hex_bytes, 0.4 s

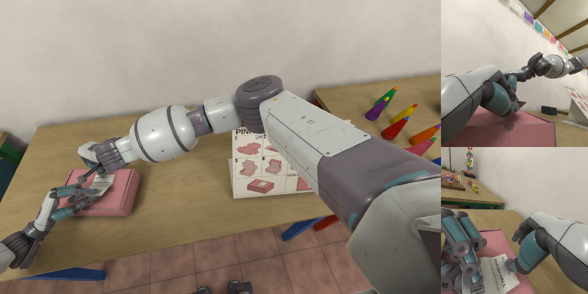R -480 645 366, -32 95 -1, -73 -23 64, 51, tips 23 22 153, 29 94 155, 6 94 154. L -450 638 258, 82 30 49, 9 78 -62, 0, tips 21 -48 153, 25 -65 154, 8 -54 85. Base. Head -9 54. Camera 1532, 0 81 58, 100 0 0

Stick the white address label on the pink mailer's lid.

7FF8048128008008008FD7EC8028048008008008008008007FB800808800800800FFF800800800800800800800800800800800800800800
